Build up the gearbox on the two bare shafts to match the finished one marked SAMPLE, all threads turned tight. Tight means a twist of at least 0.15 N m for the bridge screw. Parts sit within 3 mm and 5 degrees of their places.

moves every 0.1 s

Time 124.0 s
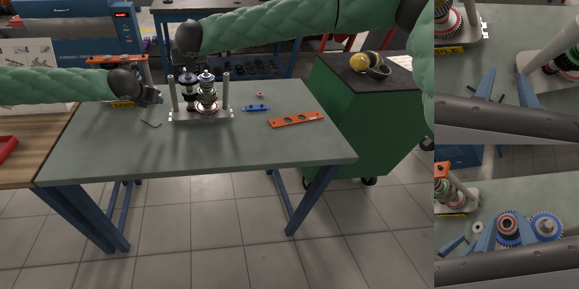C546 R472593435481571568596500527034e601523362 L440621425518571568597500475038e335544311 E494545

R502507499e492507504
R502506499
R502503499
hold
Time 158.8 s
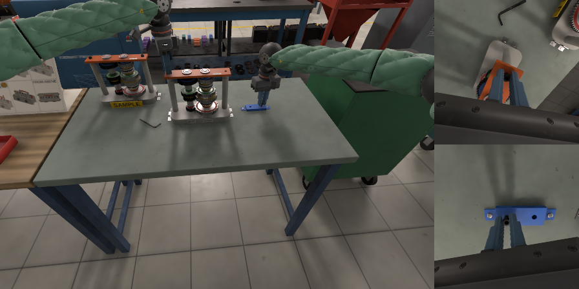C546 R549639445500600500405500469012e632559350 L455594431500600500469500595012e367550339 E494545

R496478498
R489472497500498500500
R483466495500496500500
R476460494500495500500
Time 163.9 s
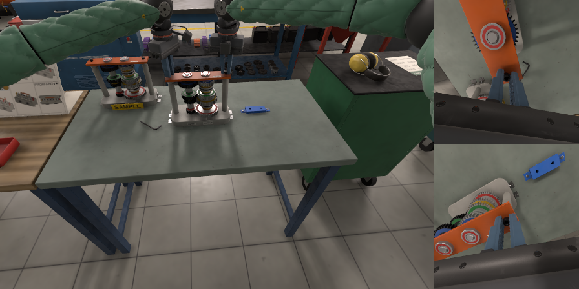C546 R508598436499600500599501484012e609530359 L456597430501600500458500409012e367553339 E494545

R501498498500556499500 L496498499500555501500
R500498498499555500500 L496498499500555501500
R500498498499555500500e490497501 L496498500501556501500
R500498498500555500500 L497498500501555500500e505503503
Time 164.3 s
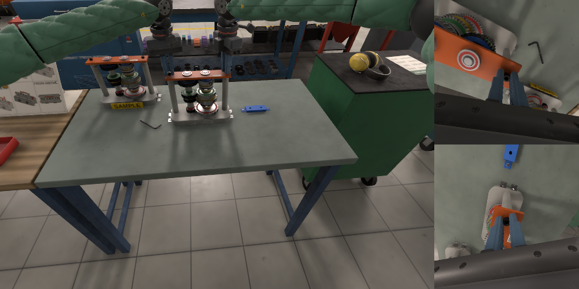C546 R508596436499600500546501411012e609525359 L455595431500600500402500479012e367551339 E494545

R500498498500556499500 L497498500500555500500
R500498498499552499511 L497498500500552501511
R500497498499531500500 L498497500501532501500
R500497498500508500500 L498497500501509500500
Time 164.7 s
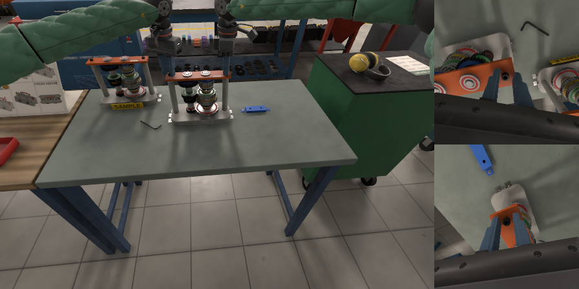C546 R508597436499600500488500401023e608522358 L455597431500600500407500537023e367552339 E494545

R500497498500479500500 L500497499500480500500
R500498499500456499500 L500498498500457500500
R500499499500446500500 L501498498500446501500
R499498499500445500500 L500499499500445500500
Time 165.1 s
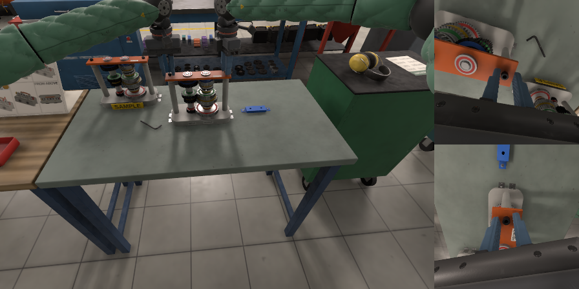C546 R508597436500600500550500413023e609525359 L455597431500600500403500475023e367552339 E494545

R501498499500444500500 L501498499500445500500
R500498498500445500500 L500498499500445500500
R500498498501445500500e493512504 L500498499500445500500e507501504
R500498499501445500500 L500499498500446500500
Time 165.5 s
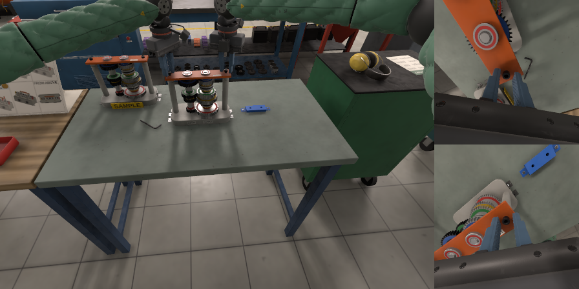C546 R508595435500600500598500479023e609527359 L455595431500600500453500412023e367550339 E494545

R500499499500445500500 L500498498501445500500
R500498499500445500500 L500497499500445500500
R500499499500444500500e493512505 L500499499500445500500
R500499499500445500500 L500499499500446500500
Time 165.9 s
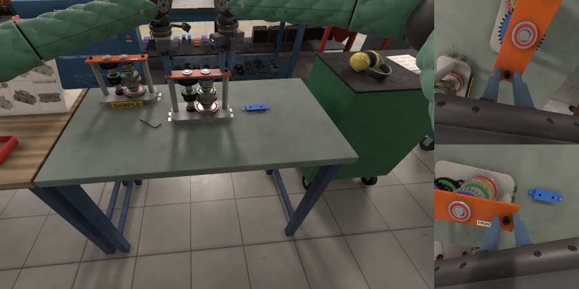C546 R508595436500600500581500558023e610531359 L455595431500600500533500406023e367550339 E494545

R500498499500446500500 L500498499500446500500
R500498498500445500500e492509505 L500498499500445500500
R500499498500444500500 L500499498500444501500
R500499499500444500500 L500499498500444501500
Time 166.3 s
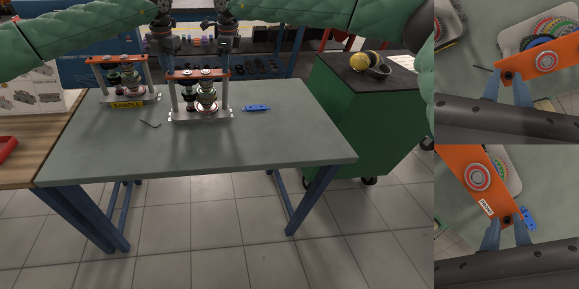C546 R508595435500600500512500599023e610533360 L455595431500600499592500461023e367551339 E494545

R500499499500444500500 L501498499500444500500
R500498499500445500500e493510504 L500498499500446500500e506501504
R501498499500445500500 L500498499500446500500
R500498499500445500500 L500498499501445500500
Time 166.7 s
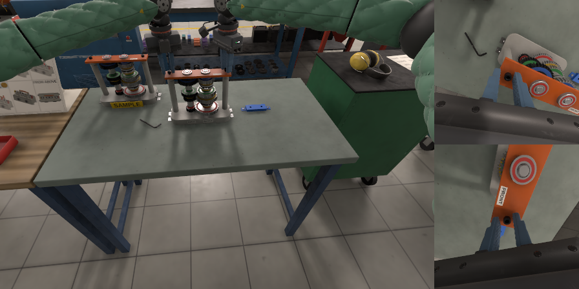C546 R508595436500600500435500576023e611535360 L455595431500600500591500541023e367550339 E494545

R500498499500444500500 L500499499500444500500
R500499499500444500500e491508505 L500499498500444500500
R500499499500444500500 L500498499500444501500
R500498498500445500500 L500498499500446501500
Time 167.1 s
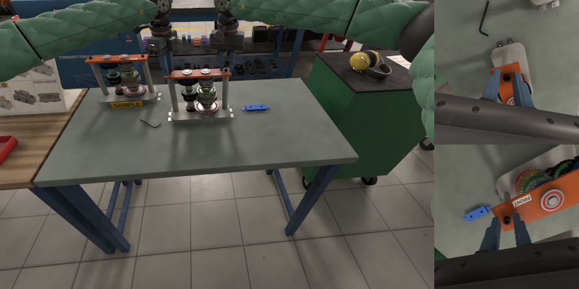C546 R508595436500600500401500512023e611537360 L455595431500600500541500591023e367550339 E494545

R500498498500445500500 L500498499500446500500
R500498499500449500500 L500499498500449500500
R500499499500467500500e492506504 L500499498500467500500
R500499499500489500500 L500498499500489500500
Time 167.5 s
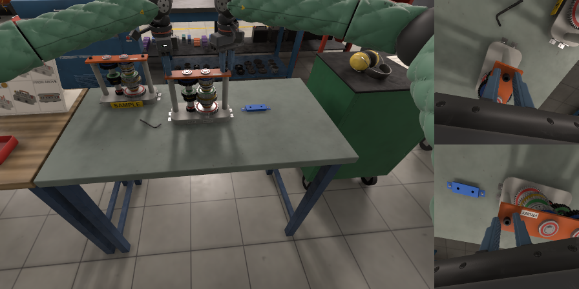C546 R508595436500600500416500445023e611540360 L455595431500600500473500596023e367551339 E494545

L500498499
hold
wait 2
L501498499
hold
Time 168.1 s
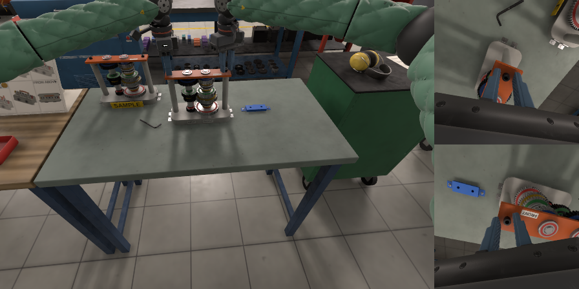C546 R508595436500600500416500445023e611539360 L455595431500600500473500596023e367550339 E494545

hold
L500499499
hold
hold
R500499499500500500477 L500498499500500500477
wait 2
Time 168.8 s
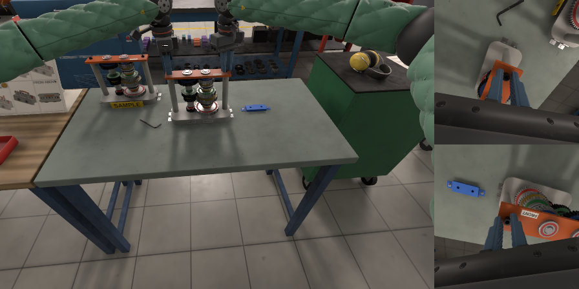C546 R508595436500600500416500445012e611539360 L455595431500600500473500596012e367550340 E494545

hold
R501498499
hold
R501498499500512500500 L500499499501512500500
R501498499500534500500 L500499499501534500500
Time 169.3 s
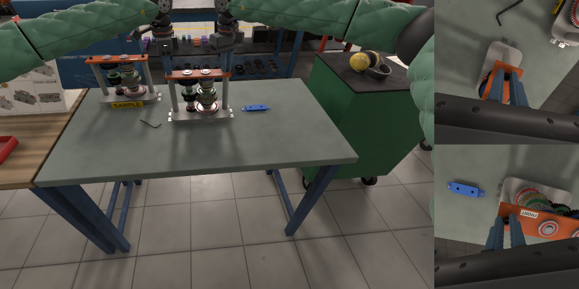C546 R508595436500600500413500451012e611539360 L455595431500600500479500598012e367551340 E494545

R501498499500550500500 L500499499500550500500
R501498499500556500500e492498503 L500499499500556500500
R501498499500557500500 L500498499500556500500
R502498499500557499500 L500498498500556500500e506501504
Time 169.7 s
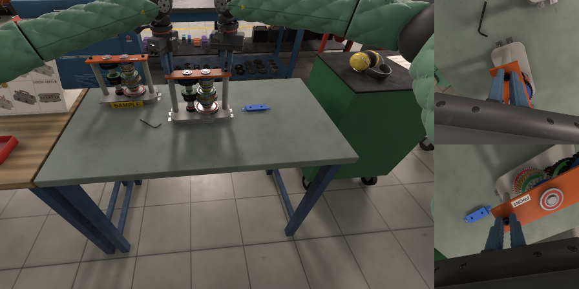C546 R508595436500600500403500526012e611537360 L455595431500600500554500584012e368551340 E494545

R502498499500557499500 L500498498500556500500
R502498499500557500500 L499498498500556500500
R502498499500557500500 L499498498500556500500
R502498499500557499500 L499498498500556500500
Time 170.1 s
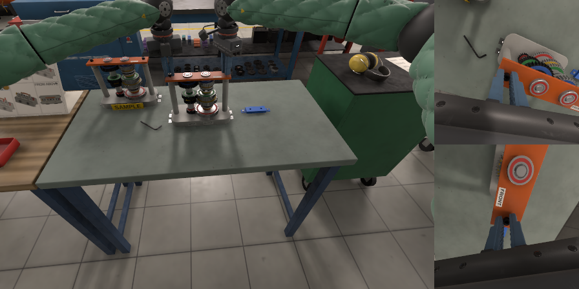C546 R508598435499600500456500590012e611537360 L456597431500600500599500515012e367552339 E494545

R502498499500556499500 L499498498500555500500
R502498498500556499500 L499498498499555500500
R503498498500555499500e491498502 L498498498499554500500
R503498498500556499500 L498498498500556500500e507503504
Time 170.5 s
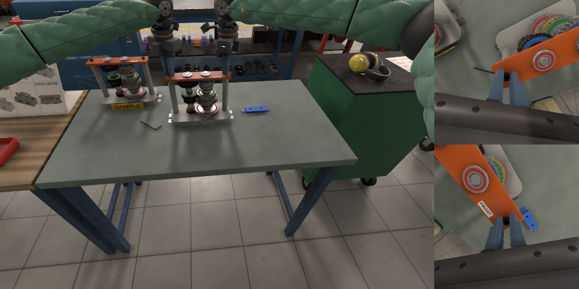C546 R508596435499600500536500593012e611534359 L456596431500600500578500438012e368552339 E494545

R502498498499556499500e491498502 L498498498500556500500
R502498498499557499500e491499504 L497498498500556501500e506502504
R502498498499557499500e490494504 L497498498500555501500
R502498498500557499500 L497498499500555501500
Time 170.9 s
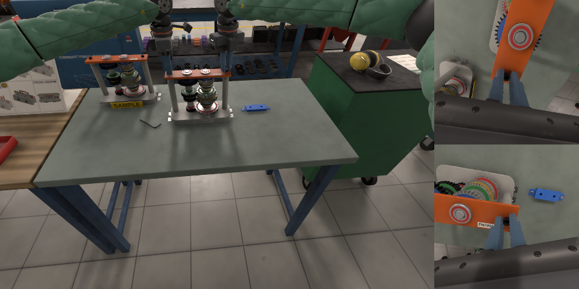C546 R508595436499600500593501537012e610530359 L456595431500600500507500400012e367550339 E494545

R502498498500557499500 L497498499500556501500
R502497497499556499500 L497498499500556500500
R502497497499557499500 L497498499500556500500
R501497497499557500500e490496503 L497498500501556501500
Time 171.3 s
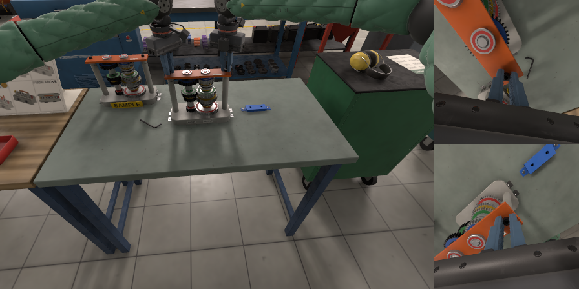C546 R508595436499600500589501455012e610528359 L456595430501600499430500429012e367551339 E494545

R501497498499556500500 L497498500501555501500
R501497498499557499500 L498498500501556500500
R501497498499556499500 L498498500501555500500
R501497498500556499500 L498498500501556500500
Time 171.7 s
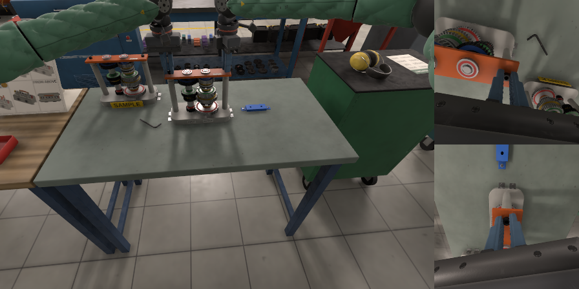C546 R508595436499600500527500404012e609524358 L456595431500600500400500503012e367551339 E494545

R501497498500544499511 L498498500500544500512
R501497498500521500500 L499498500500520500500
R501497498500506500500
L500498500501500500500
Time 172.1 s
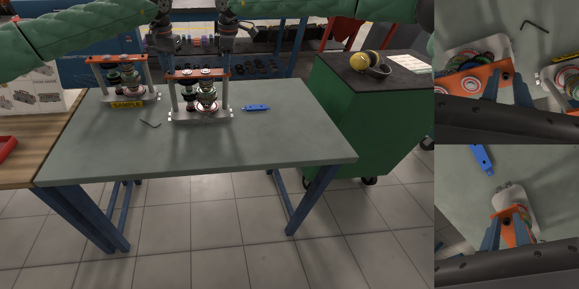C546 R508595436499600500487500401023e609522358 L455595431500600500409501542024e367551339 E494545

R499499499500487499500e489505506 L500498499501488501500e508500503
R500499499500465500500 L500498499500465501500
R500498499500450500500 L500498499500450500500
R501499499500446500500 L500499499500446500500
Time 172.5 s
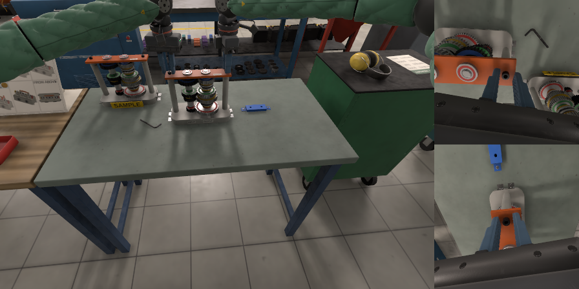C546 R508595436500600500531500405023e609524358 L455595431500600500400500499024e368550340 E494545

R500498499500445500500 L500498498500445500500
R500498498500444500500e494512505 L500498498500444500500
R500499498500444500500 L500498499501444500500
R500498499501445500500 L500498499501445500500
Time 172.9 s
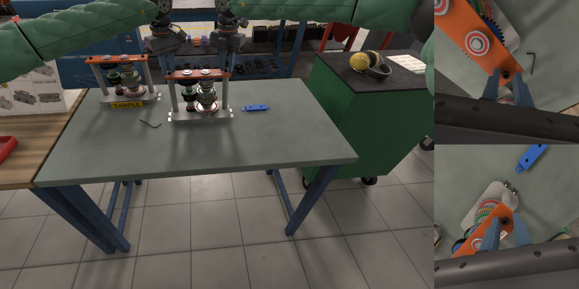C546 R508595436500600499591500460023e610528359 L455595431500600500434500425024e367551339 E494545

R500498499501446500500e494513505 L500499498500445500500e507502504
R500499499500444500500 L500499499500444500500
R500499499500444500500 L500498499500445500500
R500499499500444500500 L500498499500444500500
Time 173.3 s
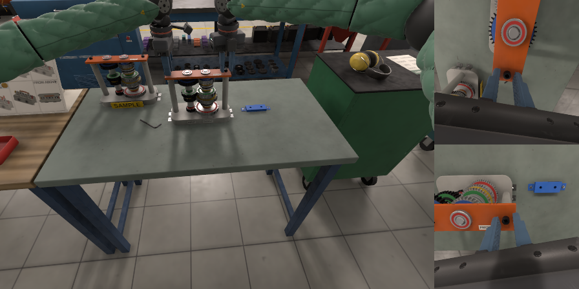C546 R508595436500600500591500541023e610531359 L455595431500600500511500401024e367550340 E494545

R500498499500445500500e493509504 L500498499500445500500
R500498498500444500500 L500498498500444500500
R500498498500444500500 L500498498500444500500
R500499499500444500500 L500498499501443500500
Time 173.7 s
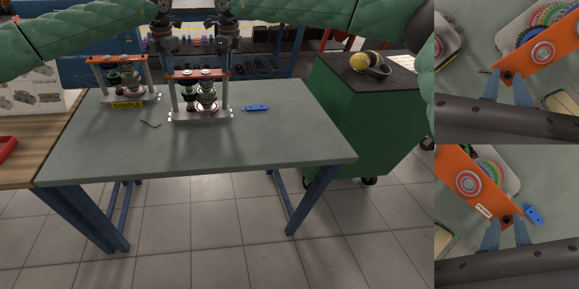C546 R508595436500600500532500595023e610533360 L455595431500600499580499441024e367551339 E494545

R500499499500444500500e493510504 L501499499500444501500
R500498499500444500500 L500499499500444500500e508500505
R500498499500444500500e493509504 L500498499500444500500
R500498499500445500500 L499497499500444500500e506502504
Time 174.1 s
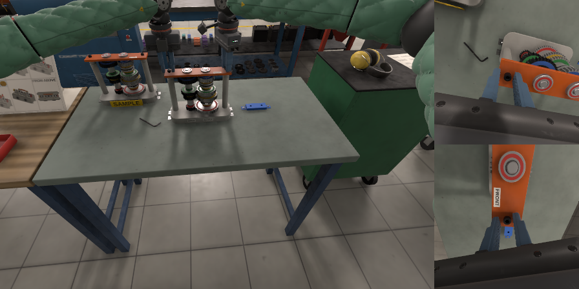C546 R508594436500600500451501587023e610535360 L455594431500600500598500520024e367548339 E494545

R500496499501445501500 L501497498500445500500
R500501498500444500500 L500502498500445501500
R500499499500444500500e491508505 L500498500500444501500
R499498499500445500500 L500498499500445500500
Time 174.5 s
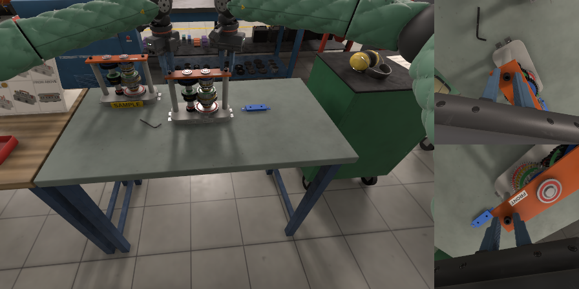C546 R508595436500600500403500523023e611538360 L455595431500600500551500586024e367550339 E494545

R500498499500444500500 L500498498500444500500
R500498498500445500500 L500498498500445500500
R500499498500456500500 L500498499500456500500
R500499499500479500500 L500499499500478500500
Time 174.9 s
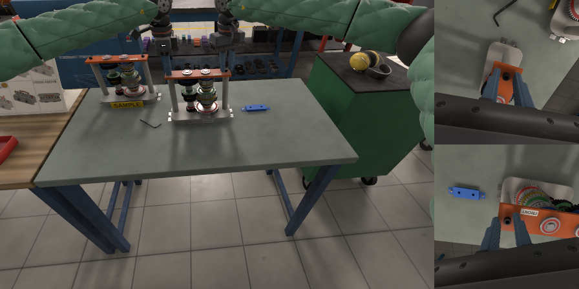C546 R508595436500600500414500449023e611540360 L455595431500600500477500597024e367550339 E494545

R500498499500495500500
hold
hold
R500498499501500500477 L500498498500501500477
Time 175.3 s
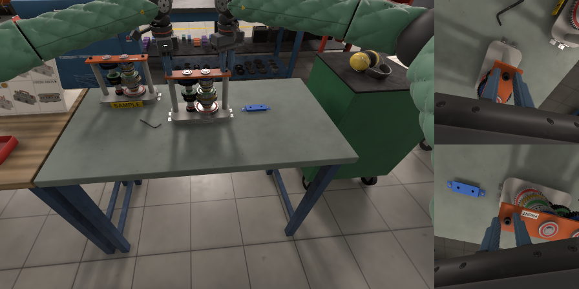C546 R508595436500600500417500445023e611540360 L455595431500600500472500596024e367550339 E494545

hold
L500498499
hold
hold
hold
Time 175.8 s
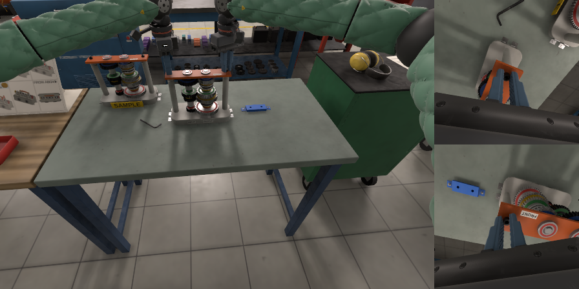C546 R508595436500600500417500445012e611540360 L455595431500600500473500596012e367550340 E494545

R501499499500513500500e491501504 L500498499501512500500
R501499499500535500500 L500498499501534500500
R501499500500550500500 L500498499500549500500
R501499500500555500500 L500498499500554500500
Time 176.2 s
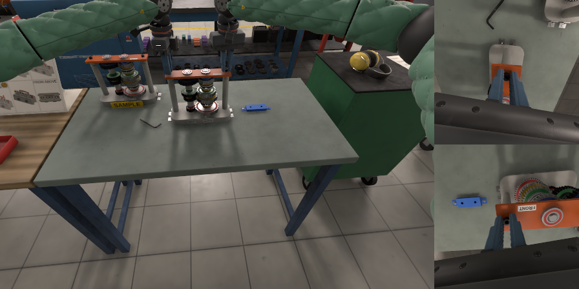C546 R508595435500600500401500486012e611538360 L455595431500600500517500599012e367550340 E494545

R501499500500556500500e492499503 L500498499500555500500
R502499500500556500500 L500498498500555500500
R502499500500556500500 L500498498500555500500
R502499500500556500500 L500498498500555500500
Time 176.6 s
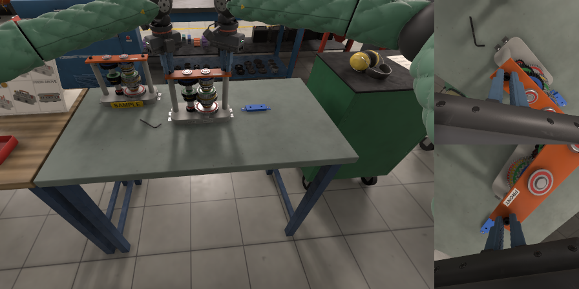C546 R508595435500600500423500563012e611537360 L456595431500600500584500554012e368550340 E494545

R503499499500556499500e492498503 L499498497500555500500
R503499499500557499500 L499498497500556500500
R503499499500557499500 L499498497500556500500
R503498499500556499500 L498498497500555500500
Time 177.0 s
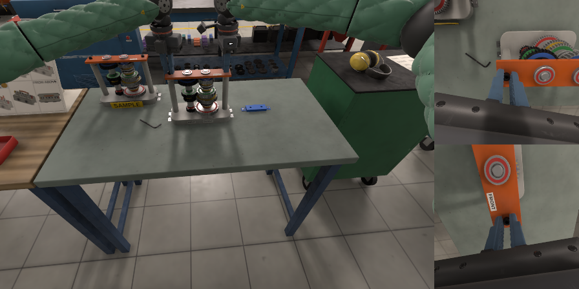C546 R507595435499600500494500600012e611535360 L456595431500600500597500475012e368551339 E494545

R503498498500557499500e491497503 L498498497499556500500
R503498498500557499500 L498498497499556501500e507501504
R503498498499557499500 L498498498500556501500
R503498497499556499500 L497498498500555501500
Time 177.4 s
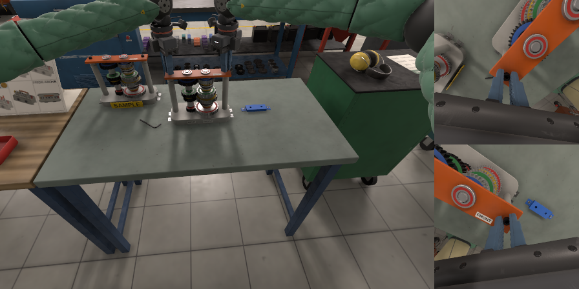C546 R508595436499600500571500571012e610532359 L456595431500600500546500411012e367550339 E494545

R503498497499556499500 L497498498500555501500
R502498497499557499500 L497498498500556501500
R502498497499557499500e490497503 L497498499500556501500
R502498497499555499500 L497498499500554500500
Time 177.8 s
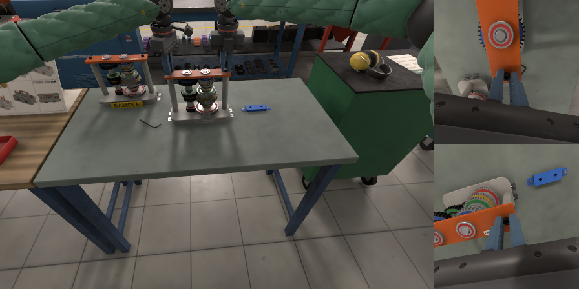C546 R508595436499600501600501495012e610529359 L456595430500600500465500406012e367551339 E494545

R502498497499556499500 L497498500500555500500
R501498497499557500500 L497498500500556500500
R501498497499557500500e489496504 L497498500501556501500e506500504
R501498497499557500500 L498498500501556501500
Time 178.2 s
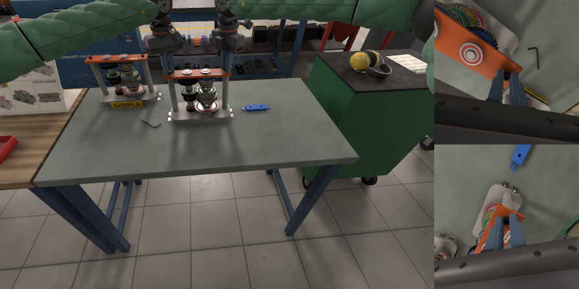C546 R508595436499600501564501423012e609526358 L456595430500600499407500463012e367551339 E494545

R501498497499556499500 L498498500501555500500
R501498498499556499500 L498497501501555500500
R500498498499544500511 L498497501501543500512
R501498498499521500500 L499497501501520500500
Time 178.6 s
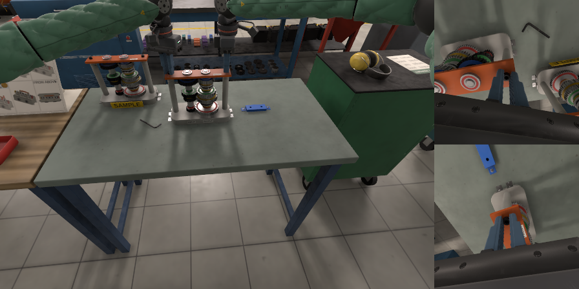C546 R508595436500600501492501400012e609523358 L456595431500600500407500538012e367551339 E494545

hold
hold
L500499498500500500500
L500499498
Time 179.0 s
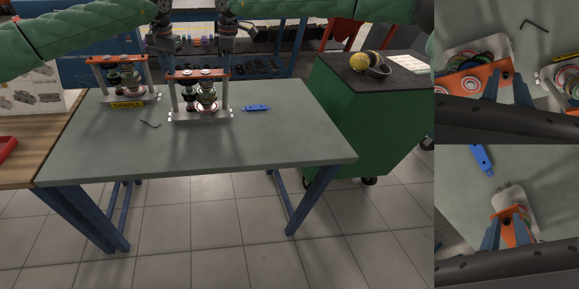C546 R508595436500600500488500401023e609523358 L455595431500600500409500542024e367551339 E494545

R499498499500488500500 L500499499500487500500
R499498499500466500500e492509505 L500498499500465500500
R500499499500450500500 L500498499500450500500
R501498498501445500500 L500498499500445500500
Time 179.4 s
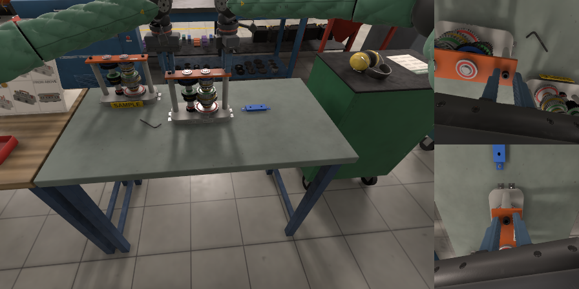C546 R508595436500600500540500408023e609524358 L455595431500600500401500489024e367551339 E494545

R501499498501444500500 L501499498500445500500
R500498499500444500500e493513506 L501499498500444501500e508501503
R500499499500445500500 L500498499500444501500
R500498499500444500500 L500498499501444500500
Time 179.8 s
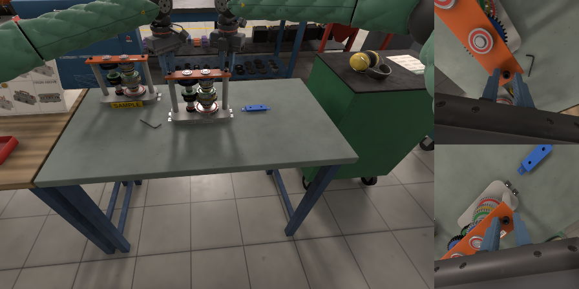C546 R508595436500600500595500469023e610528359 L455595431499600500442499419024e368550340 E494545

R500499499500443500500 L500499499501444500500
R500498499500445500500e492510505 L499498499500445500500
R500498499500445500500 L500498499500445500500
R500498498501444500500 L500498498500444500500
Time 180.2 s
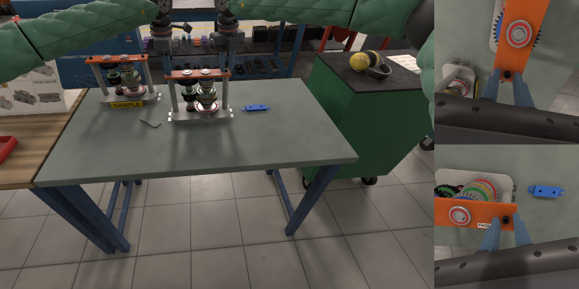C546 R508595436500600499587500549023e610530359 L455595431500600500520500402024e368551340 E494545

R500499498500445500500 L500498498500445500500
R500498499500444500500e492511505 L500498499500444500500e506501504
R500499499500444500500 L500499499501444500500
R500499499500444500500 L500498499501444500500
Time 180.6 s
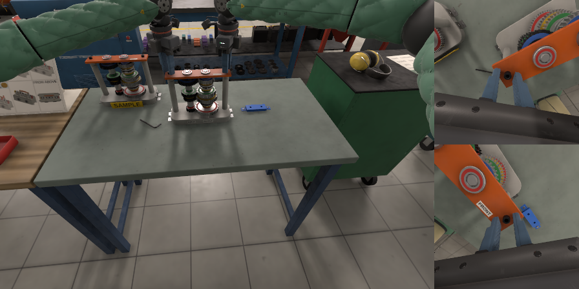C546 R508595436500600500522500598023e610533360 L455595431500600500586500450024e367550339 E494545

R500499499500445500500 L500498498500444500500
R500498499500445500500e493509504 L500498499500445500500
R501498498500445500500 L500499499500446500500
R500498499500445500500 L500499499500446500500
